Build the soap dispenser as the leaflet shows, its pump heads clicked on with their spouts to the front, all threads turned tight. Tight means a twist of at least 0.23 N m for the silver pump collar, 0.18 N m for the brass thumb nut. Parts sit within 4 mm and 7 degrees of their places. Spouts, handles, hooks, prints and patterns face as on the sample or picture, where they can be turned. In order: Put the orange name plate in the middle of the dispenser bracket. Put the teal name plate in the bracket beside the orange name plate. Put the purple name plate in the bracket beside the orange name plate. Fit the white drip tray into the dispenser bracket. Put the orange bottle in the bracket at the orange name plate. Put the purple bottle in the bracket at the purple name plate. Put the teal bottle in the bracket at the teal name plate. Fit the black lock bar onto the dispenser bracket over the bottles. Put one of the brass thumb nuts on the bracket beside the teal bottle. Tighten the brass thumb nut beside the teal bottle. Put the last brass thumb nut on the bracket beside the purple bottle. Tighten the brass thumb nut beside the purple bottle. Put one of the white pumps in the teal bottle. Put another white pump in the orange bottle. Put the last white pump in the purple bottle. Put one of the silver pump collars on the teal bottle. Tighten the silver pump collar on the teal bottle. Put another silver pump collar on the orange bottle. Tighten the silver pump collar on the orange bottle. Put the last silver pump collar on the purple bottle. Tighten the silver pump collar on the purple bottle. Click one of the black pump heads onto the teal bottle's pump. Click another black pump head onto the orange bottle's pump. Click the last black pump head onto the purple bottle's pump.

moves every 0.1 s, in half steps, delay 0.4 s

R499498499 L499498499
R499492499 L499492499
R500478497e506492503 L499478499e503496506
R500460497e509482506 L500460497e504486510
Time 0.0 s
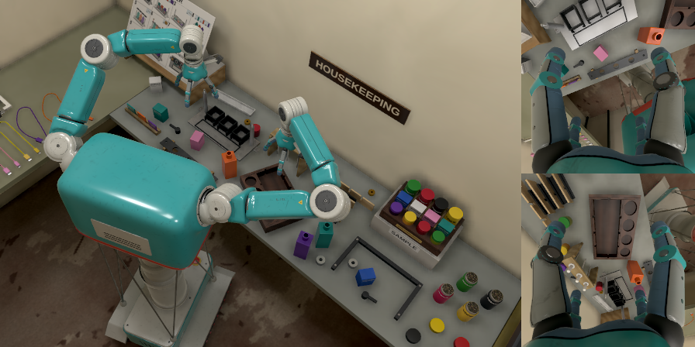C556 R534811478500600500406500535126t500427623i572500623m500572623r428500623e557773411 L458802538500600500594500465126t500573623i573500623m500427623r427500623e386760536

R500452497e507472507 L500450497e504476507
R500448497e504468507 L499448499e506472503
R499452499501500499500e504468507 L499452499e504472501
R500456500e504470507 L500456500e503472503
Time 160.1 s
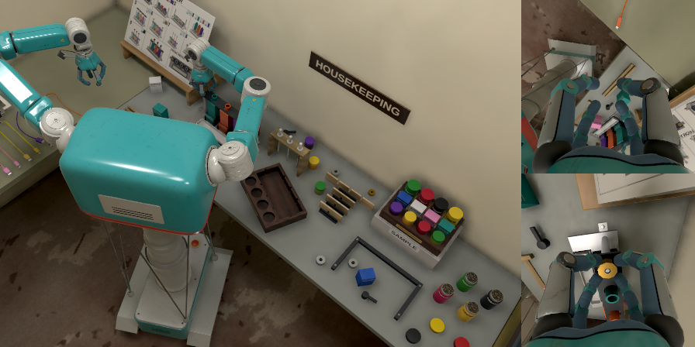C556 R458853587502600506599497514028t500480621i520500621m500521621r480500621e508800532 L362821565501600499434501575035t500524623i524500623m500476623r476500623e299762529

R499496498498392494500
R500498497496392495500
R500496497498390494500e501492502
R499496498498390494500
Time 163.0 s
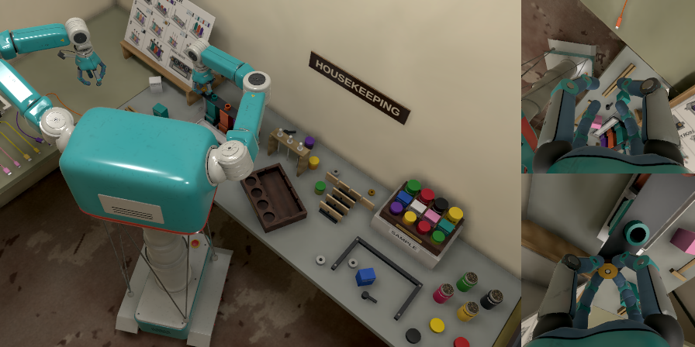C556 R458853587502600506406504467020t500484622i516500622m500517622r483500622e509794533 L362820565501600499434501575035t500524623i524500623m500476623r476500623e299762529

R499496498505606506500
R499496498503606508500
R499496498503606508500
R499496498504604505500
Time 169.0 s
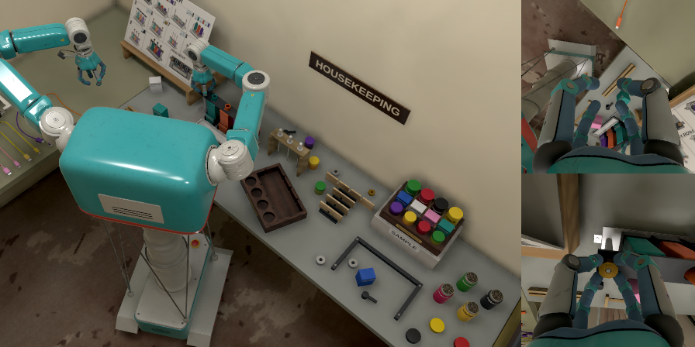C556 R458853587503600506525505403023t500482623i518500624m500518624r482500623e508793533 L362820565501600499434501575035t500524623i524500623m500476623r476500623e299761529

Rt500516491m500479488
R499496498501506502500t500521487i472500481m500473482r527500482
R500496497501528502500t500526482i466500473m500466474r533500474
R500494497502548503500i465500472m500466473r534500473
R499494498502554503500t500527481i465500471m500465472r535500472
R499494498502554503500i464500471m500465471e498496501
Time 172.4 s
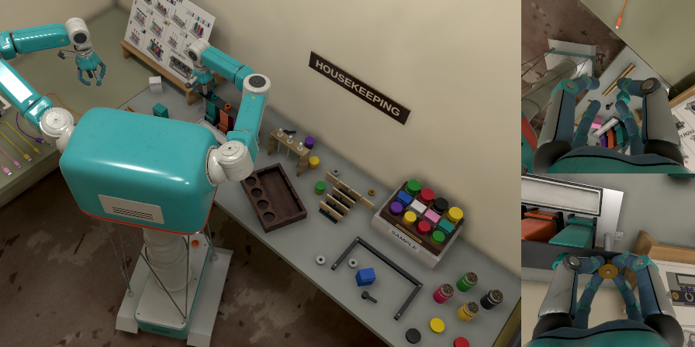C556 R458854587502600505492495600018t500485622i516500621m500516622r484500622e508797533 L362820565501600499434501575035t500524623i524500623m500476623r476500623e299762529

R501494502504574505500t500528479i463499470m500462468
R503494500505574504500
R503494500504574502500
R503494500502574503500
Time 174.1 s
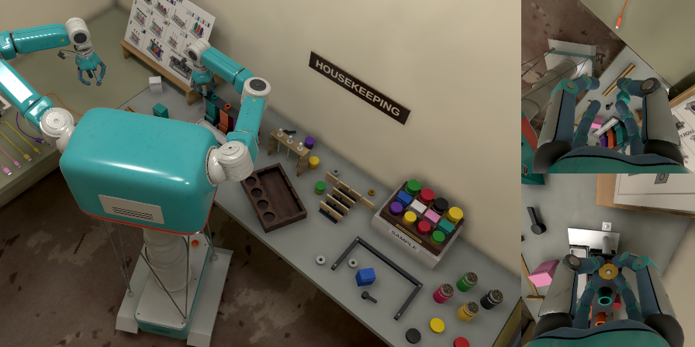C556 R458854587502600505599498517018t500485621i516500622m500517622r484500622e508801532 L362820565501600499434501575035t500524623i524500623m500476623r476500623e299762529

R499496498501542502500
R500496497501540502500e501494502
R500496497501528502500
hold
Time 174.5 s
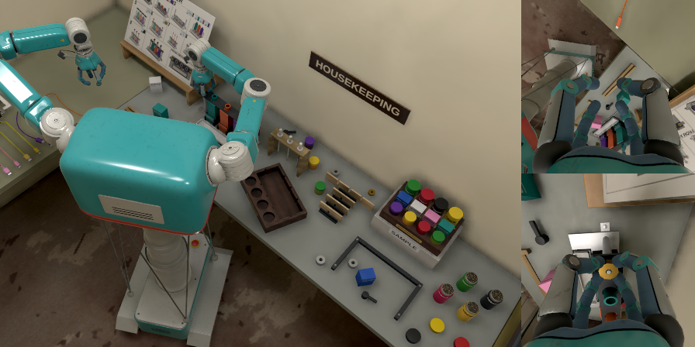C556 R458854587501600505600499494018t500485621i516500622m500517622r484500622e508802532 L362820565501600499434501575035t500524623i524500623m500476623r476500623e299762529

hold
Rt500522485i469500478m500468477r530500479
Rt500508496i488500494m500488494r512500494
Rt500499500i501500500m500501500r499500500
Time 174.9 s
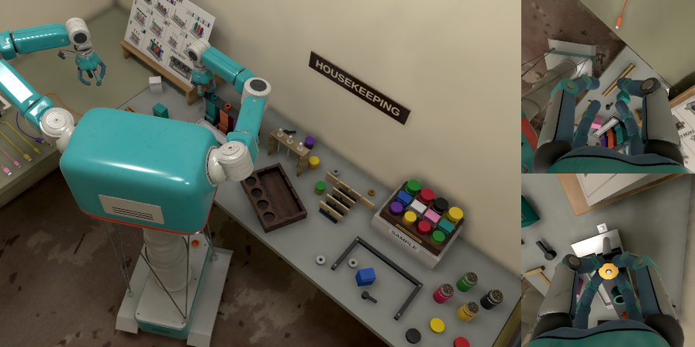C556 R458854587501600505596500473019t500485621i516500622m500517622r484500622e508801532 L362821565501600499434501575035t500524623i524500623m500476623r476500623e299762529

Rt500498500i502500500m500502500r498500500
Rt500497500i502500500m500503500r497500500
R500498500t500497500i503500500m500503500r497500500
Rt500497500r497500500
Rt500499500m500502500
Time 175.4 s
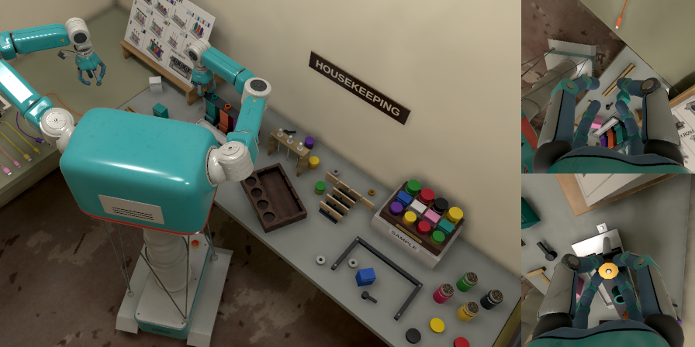C556 R458854587501600505596500472024t500482622i519500623m500519623r482500622e508801532 L362820565501600499434501575035t500524623i524500623m500476623r476500623e299762529

Rt500498500i503500500m500502500r497500500
Rt500498501m500502500r497500501
R499494498t500497501m500502500
R500482497500498500500i502500500
R500464497500496500500m500501500r499500500
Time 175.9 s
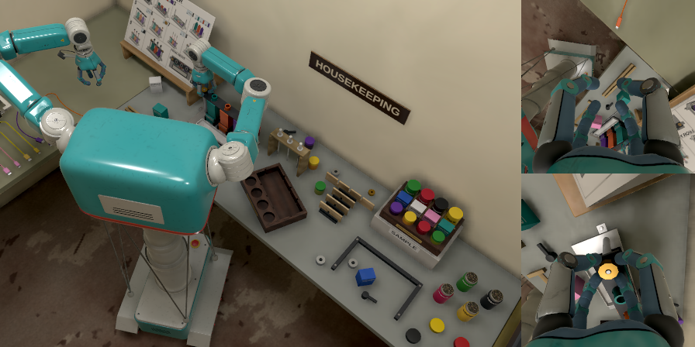C556 R458854587501600505596500471031t500478622i523500623m500523623r478500622e508801532 L362820565501600499434501575035t500524623i524500623m500476623r476500623e299762529

R505442494t500499500r499500500
R513426488502498499500
R541422472502496499500
R572430453500496500500
R596458438500494500500t500504499i494500498m500494498r507500498
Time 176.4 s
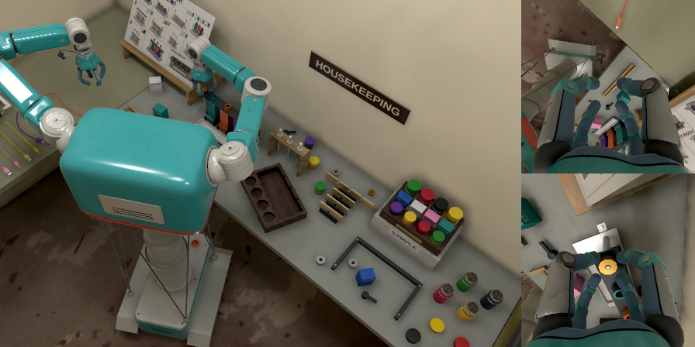C556 R458849587501600505596500473034t500476623i524500623m500524623r476500623e509797533 L362820565501600499434501575035t500524623i524500623m500476623r476500623e299762529

R606486431499494498500t500501500i498500500m500499500r501500500
R607500430499494498500t500506498i492500497m500492497r509500497e608506434
R608502431499494498500t500499501i502500501m500502501r499500501e600500427
R608502431499494498500t500499501i502500501m500502501r498500501e596498415
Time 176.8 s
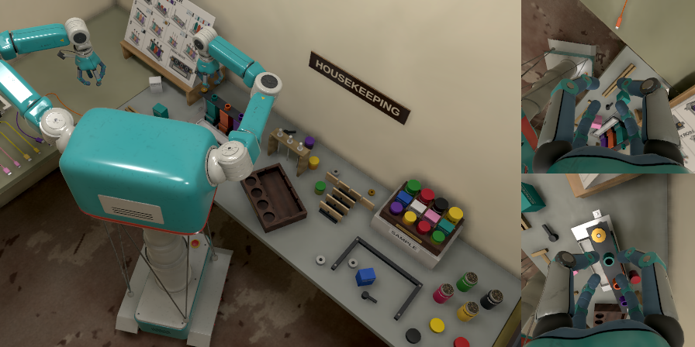C556 R470833580501600506597501475035t500476623i525500623m500524623r476500623e526792527 L362820565501600499434501575035t500524623i524500623m500476623r476500623e299762529

R607502430500492500500
R607502430500492500500
R607504430499494498500
R608502431499494498500
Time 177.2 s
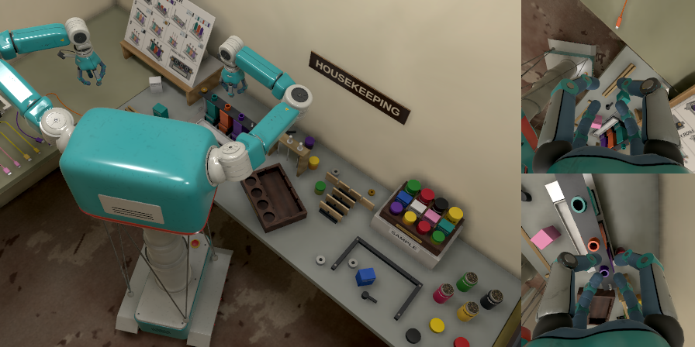C556 R494834564502600506598499480028t500479622i520500622m500520622r481500622e548793511 L362821565501600499434501575035t500524623i524500623m500476623r476500623e299762529

R607502432499494498500
R607502430499494498500
R607502430500494500500
R607502432500494500500
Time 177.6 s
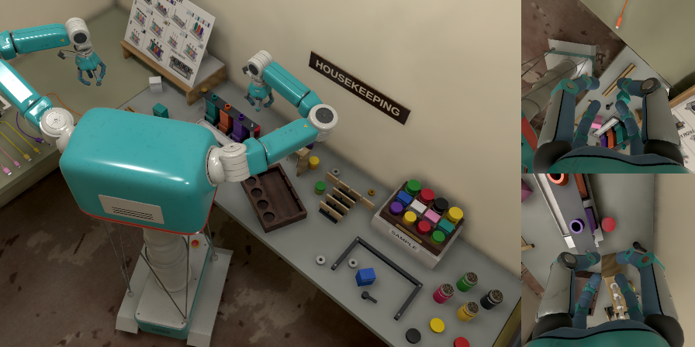C556 R522835547502600507599499486032t500477623i523500623m500523623r478500623e564790487 L362821565501600499434501575035t500524623i524500623m500476623r476500623e299762529

R607500432500494500500
R608500431500494500500
R607502432499492498500
R607502432499492498500
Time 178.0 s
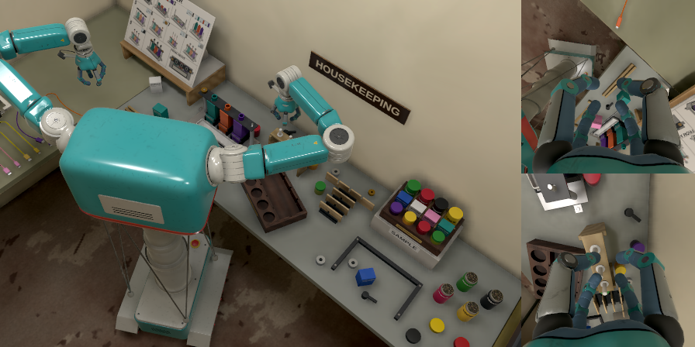C556 R543835534502600507599499490032t500477623i523500623m500523623r478500623e570781460 L362820565501600499434501575035t500524623i524500623m500476623r476500623e299762529

R610502433500494500500
R608502434502494499500e478466464
R608502431502492499500
R607502432500492500500
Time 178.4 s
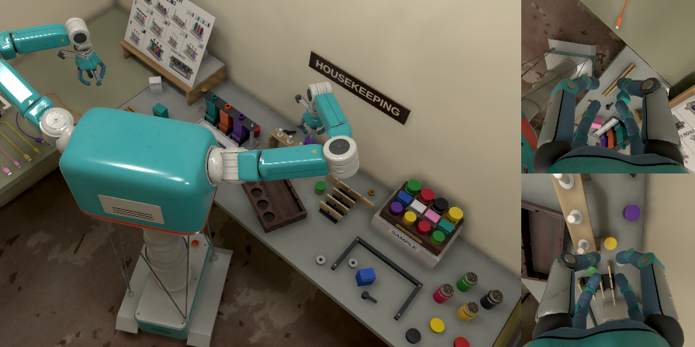C556 R567836519503600507600498495032t500477623i523500623m500523623r478500623e565766442 L362820565501600499434501575035t500524623i524500623m500476623r476500623e299762529

R608504434500492500500
R606516435502492499500
R600530440502492499500
R584550455
